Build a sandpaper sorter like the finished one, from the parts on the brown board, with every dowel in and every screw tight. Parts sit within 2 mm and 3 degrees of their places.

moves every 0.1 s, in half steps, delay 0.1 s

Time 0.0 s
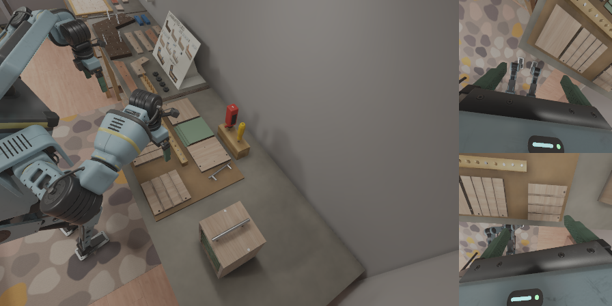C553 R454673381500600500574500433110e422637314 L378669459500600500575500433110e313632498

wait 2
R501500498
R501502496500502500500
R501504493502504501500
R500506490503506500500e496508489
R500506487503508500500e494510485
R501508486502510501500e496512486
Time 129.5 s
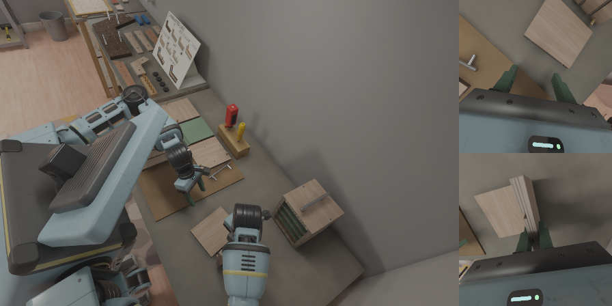C553 R529704312501600500566499424015e515661237 L493718354534590471450492414070e428665432

L516560464502538488500e519542482
L507544482501522493500
L503524493501510496500
L501508498500504497500
hold
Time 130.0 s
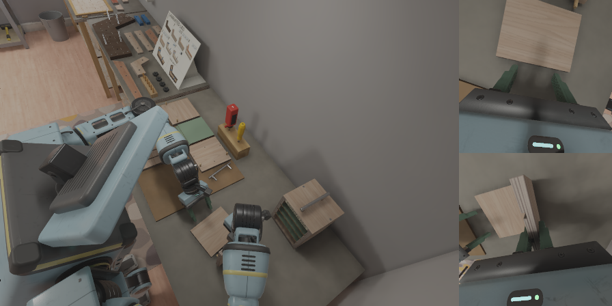C553 R529704312501600500566499425015e515662237 L498730345533587462426499433070e433673427

hold
hold
hold
R499504504 L506512499
R498510509502498501500 L510522498
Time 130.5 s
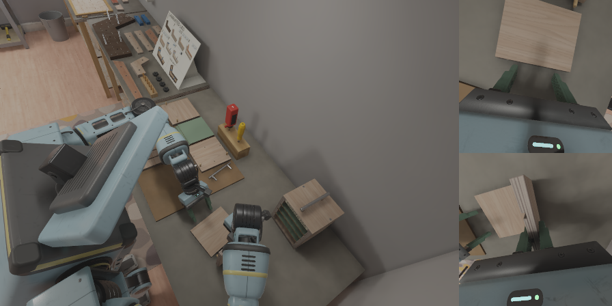C553 R529704312501600500566499424015e515662237 L498730345533586462425499434070e433674427

R497510507 L509520495498500499500
R497508503 L508508496
L503502497
hold
hold
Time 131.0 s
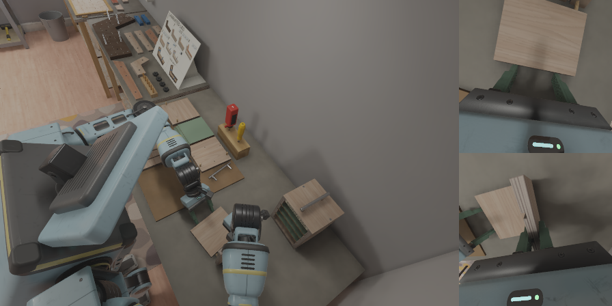C553 R529707313500600500566500425015e516663238 L500733344533586461425499434070e434676426

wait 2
R500498500500498500500 L500500500
R499498502
R496498505
R493500505
R495500503
R496500505
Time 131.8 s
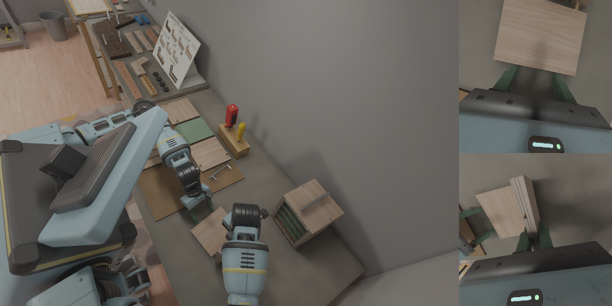C553 R528707314500600500567500426015e516663238 L500733344533586461425499434070e434676426

R495500506 L501500498
R492502509 L503500497
R491502511
R491504511 L504500495
R492504509
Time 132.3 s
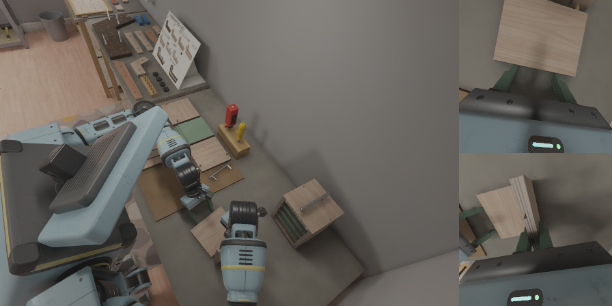C553 R527707315501600499566498425015e516662240 L500733344533586462426499433070e434676426

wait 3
L504498495
hold
hold
R496502505 L503498497
R499500502 L498498499
R499500502 L492496507
L485490516
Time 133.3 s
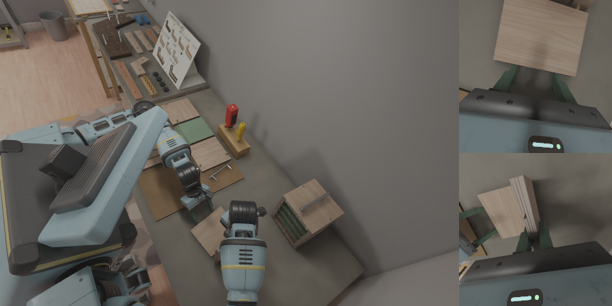C553 R527707315501600500567499425015e516663240 L500733344533586462426499433070e434676426

R498498499 L477478525
R498496499 L473468530500498500460e473474527
R500488500 L469468532501490506460
R502480501500498500500 L467470535501482508460
R507482508502486501500 L467472538501478508466
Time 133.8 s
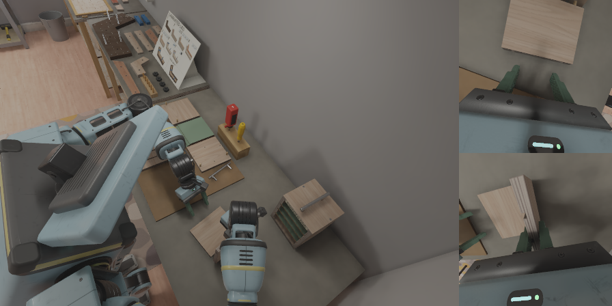C553 R527706315500600500567500426015e516662239 L494727350534586463427498431056e428672432

R515488517502470501500 L467472538501478508500
R521494528500452500500 L467474538501478511500
R525494536503438500500e508496538 L467474538501478511500
R522496543503432500500e507494539 L467472535501478511500
R518496545503432500500e509500543 L467472535502478510500e471472517
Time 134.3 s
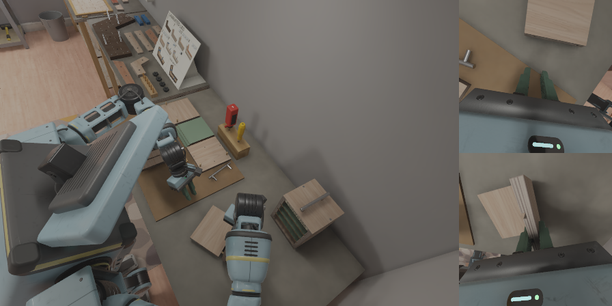C553 R531704320500600500588500453015e518661245 L485720361533590470444493418022e420666439

R511496547502432501500e508502548 L465474536502478510500e468470518
R505496548502432501500e505498548 L467472538500478510500e463472517
R497498549502432501500e505502548 L464474538500478510500
R491498549502432501500e503500544 L464474538502478510500
R485498547502432501500e502498542 L465476536502480510500
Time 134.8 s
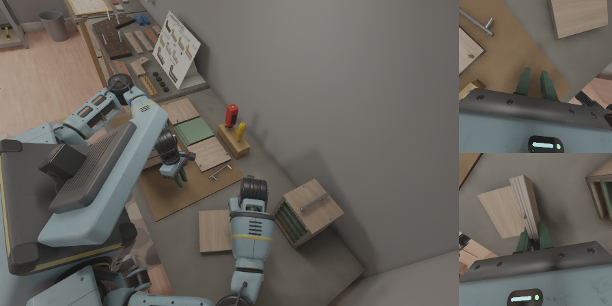C553 R533704333499600501599501516015e520662258 L475713371530593478463490408022e410659443

R480498543503430500500e501498540 L464478538501478511500
R474498541502430501500e500504538 L463482539501478511500
R470496537502432501500e499498536 L463484539502478510500
R462496534502432501500 L462486541501478508500
R457496527500432500500 L459490541500478510500
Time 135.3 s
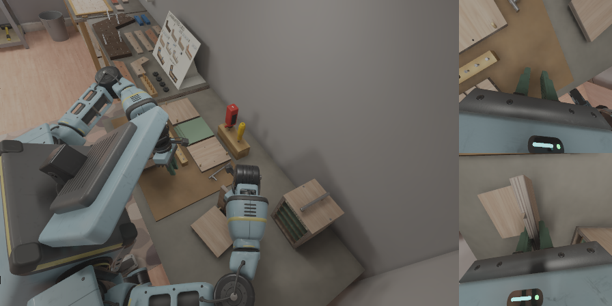C553 R528704345498600501569500573015e520662269 L466707381525596485484489402022e400655447

R454496522499432502500 L462492541501478511500
R453498516500432503500 L460496540502478510500
R453498511500432503500e497500513 L459498541502478510500e457496509
R451498504499434502500e497498510 L459498541501478511500e453496511
R451498497500432500500e499500504 L459500541501478511500e458500507
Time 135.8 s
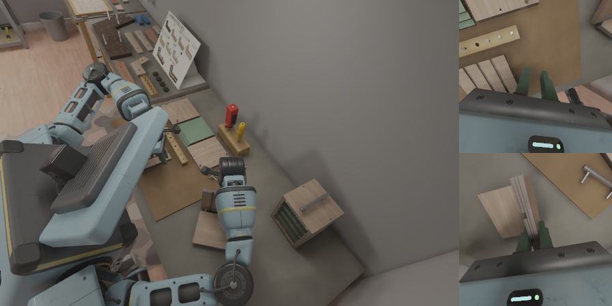C553 R514704351498600501504500600015e519662275 L454705394518598491508490401022e385654451

R451498491500432500500e500504500 L459502541502478510500e455504508
R453496485499432502500e501502496 L462500541501478508500e455504505
R457496480499434502500e502504491 L462500541501478508500
R467498481499446502500e502504491 L459500541501478511500
R477498484500462500500e501500493 L459500541501478511500
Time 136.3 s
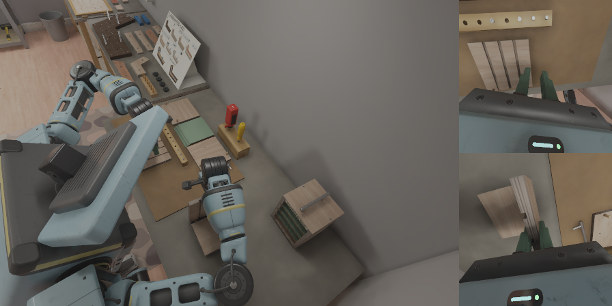C553 R503704348497600500448499585015e520663274 L444705404511599495527492404022e375655453

R488506490500480500500 L459500541502478510500
R497514497 L460500540502478510500
R500516500497500500500 L460502540501480511500
R500510500 L461500538502480510500
L476500524501486506500
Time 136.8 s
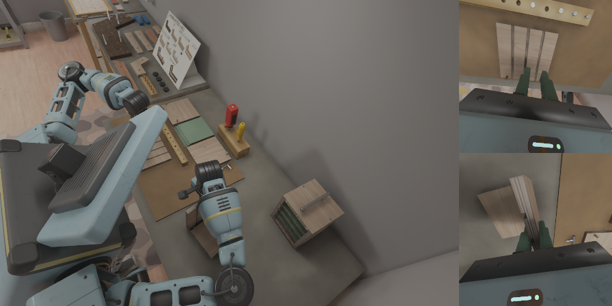C553 R500706346498600499433499575015e520665273 L433705416503600498547497412022e363658453

R500506500
hold
hold
hold
hold
L502500501
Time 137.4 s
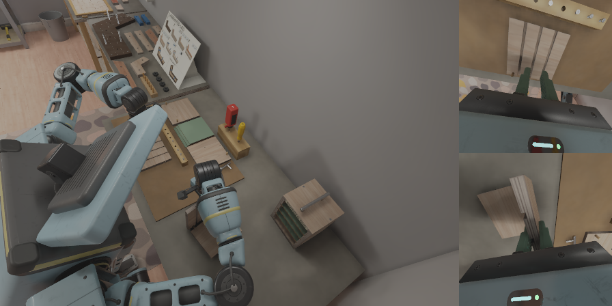C553 R499707346498600499433500575015e520665273 L430705419500600498552498415022e360659453

hold
L502500501
L502500501
hold
hold
R501508498500500503519
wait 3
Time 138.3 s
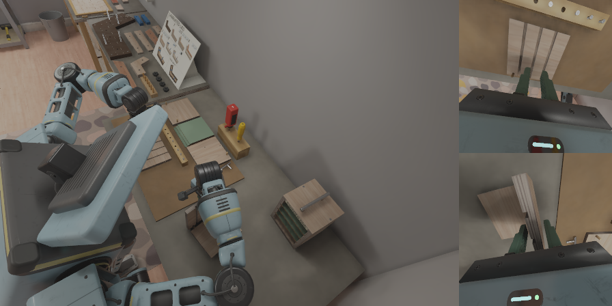C553 R500708346498600499433499575034e520666273 L430705419500600498552498415022e360659453

R499484502500500500500
R502456501
R502436501
R500430500e490444502
R500444500502512504511e492446491 L502502501503498500500
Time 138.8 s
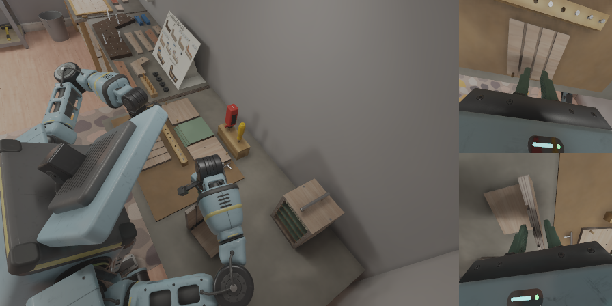C553 R500696346498600499433499575034e519658274 L430705419500600498552498415022e360659453

R500470503510532510500e498476477 L506504505504494498500
R501488506515546517500e504502467 L509508508505490497500
R502494504515550520500e504510470 L511510509505488497500
R501490506514550521500 L511508509505488497500
R501490506510550523500 L510508510504488495500
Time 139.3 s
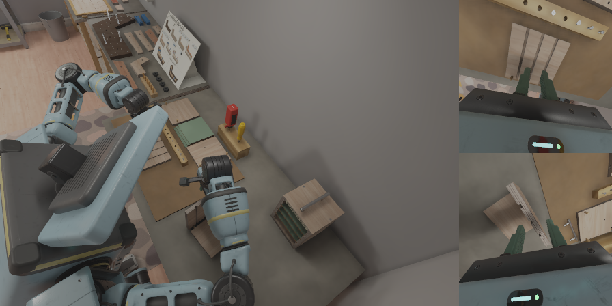C553 R500691347487598512464484592045e519656268 L432707421502600502559500419022e361659453

R501492506508548525500 L508508509504488495500
R502492507510548526500 L508508509505488497500
R502490507509548528500e501510467 L509508508507490495500
R502490504505548529500e499506466 L511508509507490495500
R501490506503546531500 L511510509505488497500
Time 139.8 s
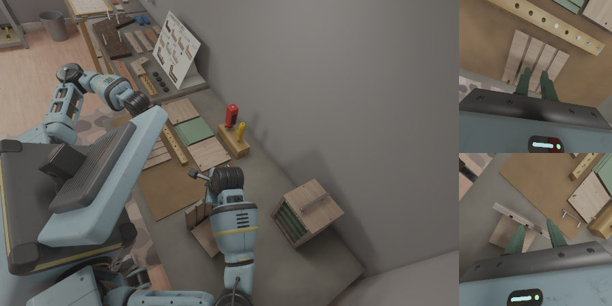C553 R500688349473592530514473595045e520660260 L435709423506600507567501426022e362660453

R501490506505544532500 L509510508505488497500
R503490505504544534500 L510508510505488497500
R503488505501544534500 L508508509505490497500
R501488506501542537500 L508508509505490497500
R501488506500540538500e497512472 L509508508505488497500
